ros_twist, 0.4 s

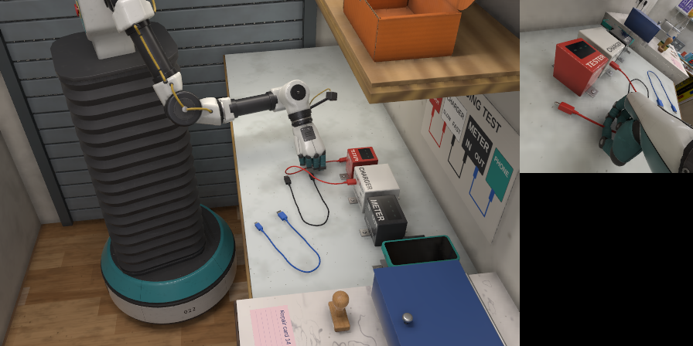R 405 -526 -1, 12 -2 -99, -15 -99 0, 0, tips 17 41 105, 20 49 107, 7 45 63, -10 42 57, -22 42 51. Base. Camera -155 -1511 907, 28 72 -63, 92 -39 -4

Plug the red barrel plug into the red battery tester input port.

twist: {linear: {x: -0.069, y: 0.052, z: 0.010}, angular: {x: 0.00, y: 0.00, z: -0.10}}
gripper: {position: 0.000}
thumb: {thumb_x: 0.001, thumb_y: 0.001, thumb_z: -0.002}
index: {index_x: 0.001, index_y: -0.001, index_z: -0.003}
middle: {middle_x: 0.000, middle_y: 0.000, middle_z: 0.000}
ring: {ring_x: 0.001, ring_y: 0.004, ring_z: -0.003}
little: {little_x: 0.000, little_y: 0.000, little_z: 0.000}
cmd_vel: {linear: {x: 0.000, y: 0.000}, angular: {z: 0.000}}
